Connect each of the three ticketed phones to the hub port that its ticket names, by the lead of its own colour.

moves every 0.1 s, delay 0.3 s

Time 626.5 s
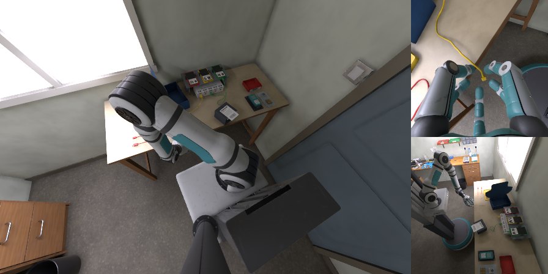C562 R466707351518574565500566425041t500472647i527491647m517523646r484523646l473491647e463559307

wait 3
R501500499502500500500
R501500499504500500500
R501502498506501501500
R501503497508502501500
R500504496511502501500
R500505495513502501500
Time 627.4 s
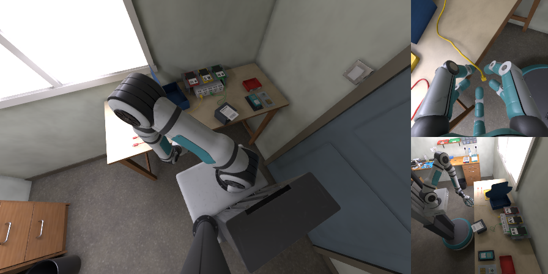C562 R466708351519571567500569427041t500472647i527491647m517523646r484523646l473491647e460562306

R500506495514503501500
R500506496515503502500
R501507497515503502500
R502507498516503501500
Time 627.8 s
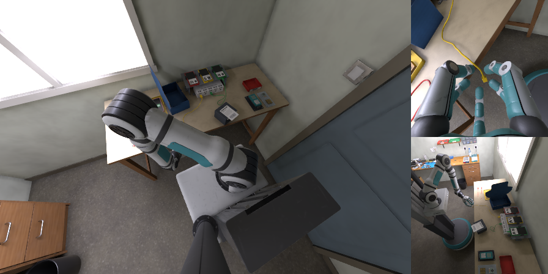C562 R466709349520560578497580440041t500472647i527491647m517523646r484523646l473491647e452572300

R501508500516503501500
R501508501515503501500
R502507502514503501500
R502507502514503501500
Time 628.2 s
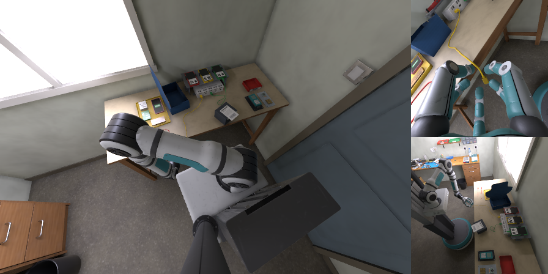C562 R466712349523543587493590457041t500472647i527491647m517523646r484523646l473491647e446583295

R501506502512502501500
R501505502509501501500
R502503501507501501500
R502501501504501501500
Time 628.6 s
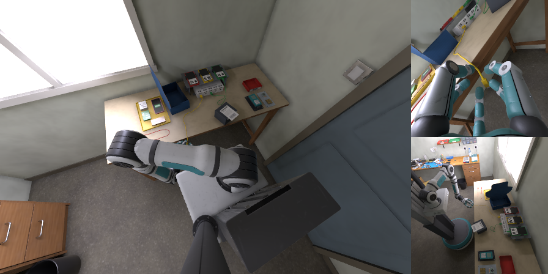C562 R466715350527521594490598481041t500472647i527491647m517523646r484523646l473491647e441601292

R501500500
hold
hold
hold
